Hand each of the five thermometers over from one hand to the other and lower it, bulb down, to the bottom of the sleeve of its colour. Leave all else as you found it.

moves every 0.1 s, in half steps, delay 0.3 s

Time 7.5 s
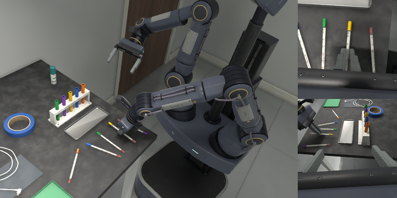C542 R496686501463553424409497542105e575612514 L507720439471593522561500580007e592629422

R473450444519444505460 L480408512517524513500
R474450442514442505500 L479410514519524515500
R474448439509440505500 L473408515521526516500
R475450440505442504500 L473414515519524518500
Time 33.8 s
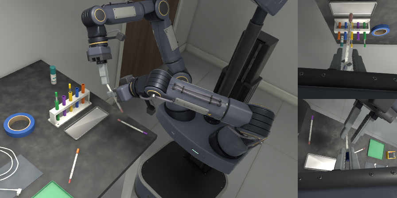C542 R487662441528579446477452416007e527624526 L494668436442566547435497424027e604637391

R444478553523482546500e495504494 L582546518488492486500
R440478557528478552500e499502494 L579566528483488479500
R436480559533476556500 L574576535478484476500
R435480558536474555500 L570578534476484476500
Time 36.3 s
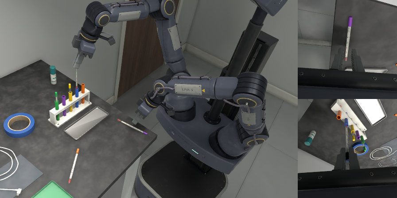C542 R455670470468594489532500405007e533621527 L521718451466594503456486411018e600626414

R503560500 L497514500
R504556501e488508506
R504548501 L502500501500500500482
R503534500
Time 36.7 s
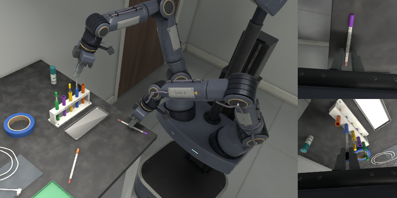C542 R455682470468594489532500405007e533621527 L518725452466594503456486411018e595629415

R504518498
R503510500
R502504501
hold
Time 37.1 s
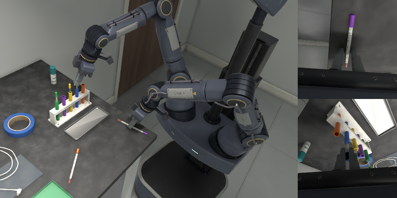C542 R455693469468594489532500405007e531623528 L517726452466594503456486411012e594630415

hold
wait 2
R503500500500500500511 L501482498502498501500
L501464498503494502500
L501450498510482500500e521490486
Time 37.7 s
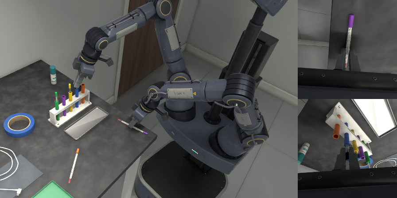C542 R455694469468594489532500405007e530623528 L517726452466594503456486411007e594630415

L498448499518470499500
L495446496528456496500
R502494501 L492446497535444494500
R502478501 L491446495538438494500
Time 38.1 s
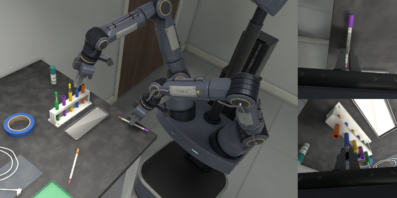C542 R455694469468594489532500405007e530623528 L517720452465594504461489408007e597628414

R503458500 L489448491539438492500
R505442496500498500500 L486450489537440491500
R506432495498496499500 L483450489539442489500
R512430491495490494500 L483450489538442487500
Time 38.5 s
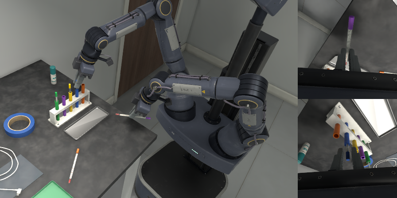C542 R455693470468594489532500405018e531622528 L515708451465593512499513401007e602626412

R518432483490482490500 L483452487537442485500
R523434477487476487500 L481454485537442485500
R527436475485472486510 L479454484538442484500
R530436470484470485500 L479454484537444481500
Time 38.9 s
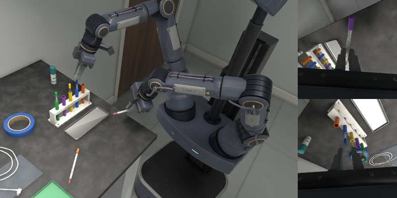C542 R456679468470594486536497407018e533621528 L512698449465591523543538418007e604625410

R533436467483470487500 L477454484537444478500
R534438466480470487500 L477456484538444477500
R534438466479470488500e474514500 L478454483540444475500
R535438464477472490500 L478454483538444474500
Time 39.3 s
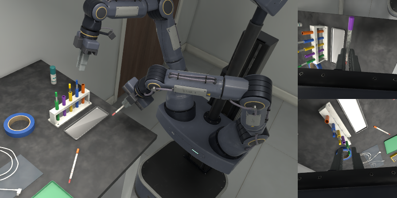C542 R461665463484594471553483417018e531622528 L507688445464587533577548458007e604625410

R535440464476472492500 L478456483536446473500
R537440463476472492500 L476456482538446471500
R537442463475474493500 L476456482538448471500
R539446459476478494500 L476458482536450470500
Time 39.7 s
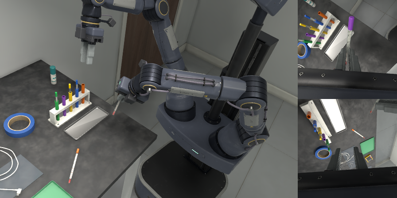C542 R468652456500589455567467434028e527624527 L501679442464583542593537506007e601627411

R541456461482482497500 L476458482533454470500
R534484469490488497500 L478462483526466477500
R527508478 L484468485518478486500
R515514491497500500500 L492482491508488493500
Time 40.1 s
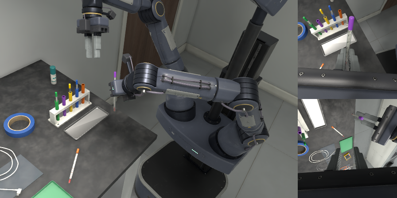C542 R475640448515580442576453455028e523626526 L496669438464578551587508549007e595630411

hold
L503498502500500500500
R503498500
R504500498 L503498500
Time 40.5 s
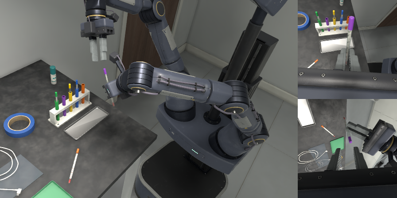C542 R481640443519577439578450461028e524626526 L492663434464575555576490564007e590634412

R509504492505500504500
R517512485509498507492
R522520482511498509500
R519526482513498510500
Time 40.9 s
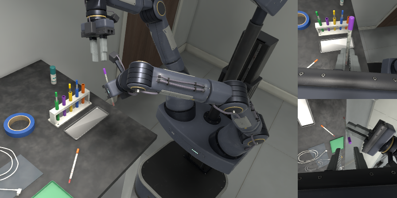C542 R481640443518577438577450461028e525625526 L492663435464576555576490564007e589634412

R518528486
R517530488503500502500
R515526491
R512520494
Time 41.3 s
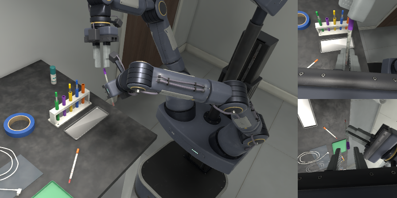C542 R484644439514582445581458459026e526624525 L492663434464576555576490564007e589635412

R507510498
hold
hold
R503498500499500502480
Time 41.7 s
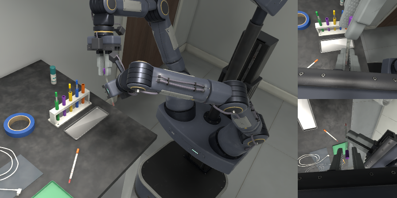C542 R486650437514583446581459458020e528623526 L492663435464576555576490564007e589635412

hold
R504498501500500500500
hold
hold
hold
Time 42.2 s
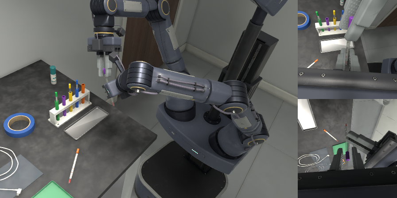C542 R486651437513583446581460458020e528623526 L492663434464576555576490564007e589635412

hold
hold
hold
hold
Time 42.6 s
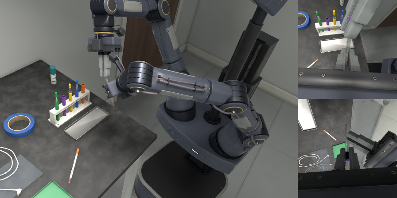C542 R487651437514583446581459458007e528623526 L492663434464576555576490564007e589635412

L503498500502500501515
hold
hold
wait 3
R495494504502502501500 L509498492499500502506
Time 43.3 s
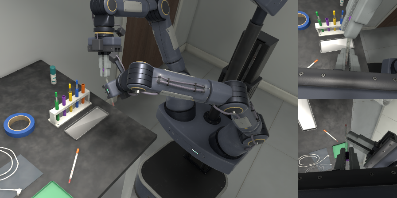C542 R487651437513583446581459458007e528623526 L492663434464575555576490564012e589634412

R481484511503504502500 L520496478497500500500
R460482519509510505500 L517512458490504503500
R437490529518520509500 L503542441476510504500
R420500534524528511500 L482568435461516508500
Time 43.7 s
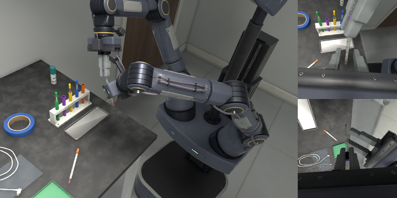C542 R486651437513583446581460457007e528623526 L492663434464575555576490564028e590634411

R415504538526534515500e468516470 L467580441446524511500
R415506538527536518500 L458582450437528509500
R414508539524538521500 L455584450432530506500
R419516536520536520500 L456582453435530503500
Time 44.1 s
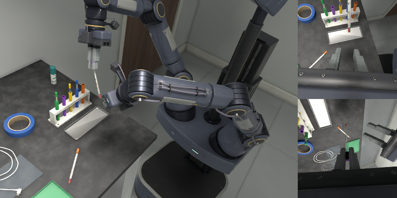C542 R473649443502589455576470443007e523626521 L492671422464582544581503559028e589635410

R423526534517532521500 L456582453434532500500
R438540528513524515500 L457582454437530497500
R465552516507514511500 L463578459444526494500
R487552507 L473568469456520494500
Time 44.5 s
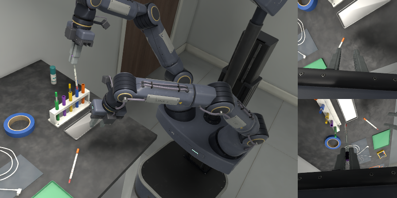C542 R454651451480594473561490421007e518628515 L482689412467594510590529532028e580642417

R499538504 L482548481474512498500
R504522501 L490528490
hold
hold
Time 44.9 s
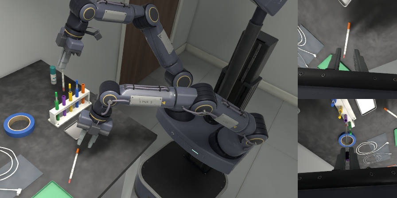C542 R445661454470594482551500414007e518628516 L474706403470593479595531501028e570652424

hold
R503498500
hold
L503500500500500500487
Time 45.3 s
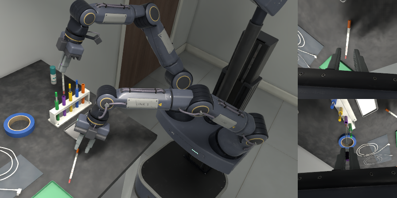C542 R445664455470594482551500414007e518628517 L473710402470592475595531498028e569654425

R501502498 L499510492
R500508500 L495520484
R500514500 L490528480
R503518500 L490528480
R504522501 L490530480
R504526501 L490532480
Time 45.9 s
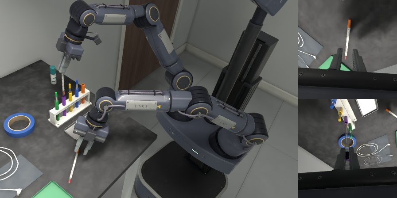C542 R445666454470594482551500414007e518628517 L472713400470592475595531498015e568656424

R503536500 L491532485
R503550500 L494532488
R503560500e493508512 L496528492
R504562501 L498520496
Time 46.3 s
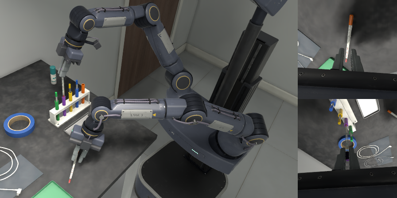C542 R445672454470594482551500414007e519628519 L469720395470592475595531498015e564665422

R503560502 L500508497
R503552500 L501502498499500502485
R503540500
R503526500
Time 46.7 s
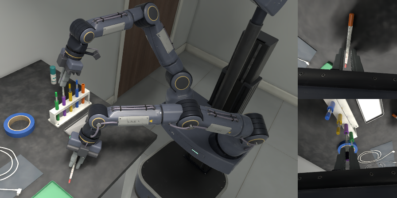C542 R445683454470594482551500414007e518629521 L467726394470592475595531498015e563668421

R503514500 L503502500500500500500
R503508500
hold
hold
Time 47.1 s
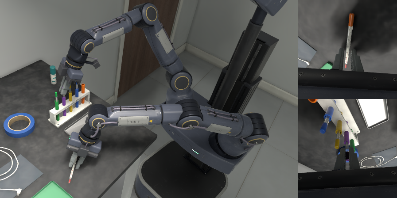C542 R445693454470594482551500414007e517630521 L467726394469592475595531498009e563668421

hold
hold
R502500501500500500511 L503480500
L504458501502500501500
L507434511508496503500
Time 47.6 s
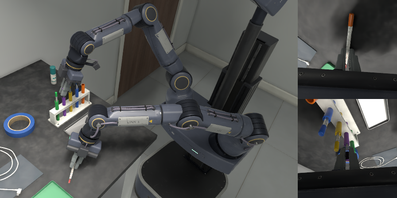C542 R445694454470594482551500414007e517630521 L467726394469592475595531498007e563668421

R503498500 L511424519515492504500
L515420529524486506500
R503492500 L518424539531482506500
R503476500 L522428547534480506500
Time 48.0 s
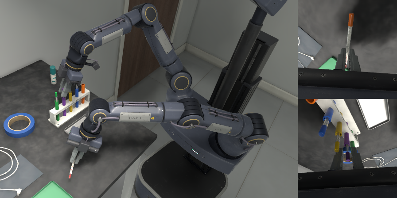C542 R444694454470594482551500414018e517630521 L468716395469592478595532501007e563667421

R503456500 L524434551535480504500
R509428502498500499500 L527434556536480505500
R514406501494500495510 L527438559535480504500
R529396502487502485500 L529438560536480503500
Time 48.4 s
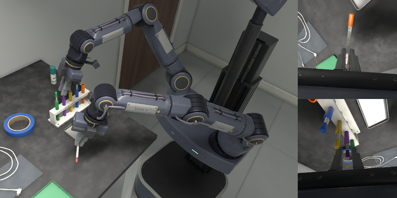C542 R444691454470594482551500414018e517630521 L471701403466594494592534521007e566661421

R542402502481504475500 L529442560536482500500
R553404503475504468500e497504508 L529442563536482500500e532464484
R560406504471502462500 L529442563536482500500e532464484
R565406505469504458500 L529442563537480498500
